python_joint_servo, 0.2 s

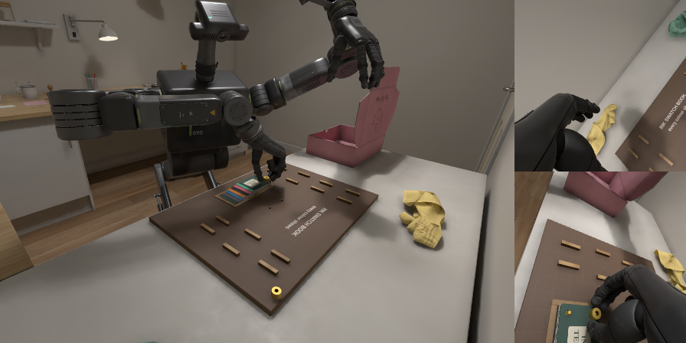R joints 118 25 -90 108 101 -54 -3, 451 58 805, -1 -1 -100, 7 100 -1, 19, tips 14 30 125, 23 63 125, 7 64 126, -10 40 66, -22 39 59. L joints 148 45 -85 94 93 -97 50, 541 209 1068, 0 0 -100, -100 0 0, 96, tips 15 12 123, 21 -106 124, 4 -106 125, -13 -107 122, -28 -104 102. Torso joints 94. Camera 1016 -289 1121, -79 44 -42, 47 88 4
right.servo_j([2.053, 0.438, -1.578, 1.889, 1.765, -0.947, -0.060])
right.gripper.move(0.019)
right.move_thumb(0.014, 0.030, 0.125)
right.move_index(0.023, 0.063, 0.125)
right.move_middle(0.007, 0.064, 0.126)
right.move_ring(-0.010, 0.040, 0.066)
right.move_little(-0.022, 0.039, 0.059)
left.servo_j([2.590, 0.777, -1.482, 1.636, 1.615, -1.692, 0.865])
left.gripper.move(0.096)
left.move_thumb(0.015, 0.012, 0.123)
left.move_index(0.021, -0.106, 0.124)
left.move_middle(0.004, -0.106, 0.125)
left.move_ring(-0.013, -0.107, 0.122)
left.move_little(-0.028, -0.104, 0.102)
torso.move(0.094)

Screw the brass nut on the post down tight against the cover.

right.servo_j([1.950, 0.369, -1.471, 1.716, 1.989, -1.146, -0.605])
right.move_thumb(0.015, 0.029, 0.125)
right.move_ring(-0.010, 0.041, 0.066)
right.move_little(-0.021, 0.039, 0.059)
